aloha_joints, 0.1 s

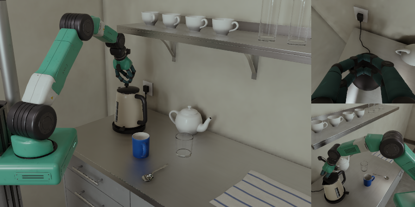R joints -67 41 74 0 36 90, 330 637 265, 19 44 -88, 92 -39 0, 0, tips 18 -7 146, 18 6 146, -18 8 145, -18 -5 145. Torso joints 931. Camera 440 -973 736, 2 94 -35, 100 -2 1
[-1.169, 0.720, 1.290, 0.002, 0.631, 1.568, 0.00, 0.018, -0.007, 0.146, 0.018, 0.006, 0.146, -0.018, 0.008, 0.145, -0.018, -0.005, 0.145, 0.931]

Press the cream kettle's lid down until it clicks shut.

[-1.167, 0.730, 1.292, 0.003, 0.630, 1.566, 0.00, 0.018, -0.004, 0.145, 0.018, 0.002, 0.145, -0.018, 0.004, 0.144, -0.018, -0.003, 0.144, 0.930]
